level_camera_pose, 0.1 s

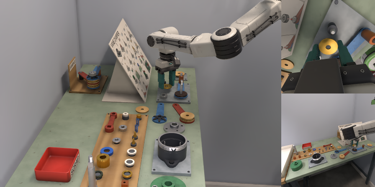R 116 696 1536, 0 100 0, 83 0 56, 49. Base. Camera 1603, 0 44 90, 100 0 0
R529674634500600500583500556049 B500500500

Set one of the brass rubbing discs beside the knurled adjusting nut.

R529677634500600500583500556039
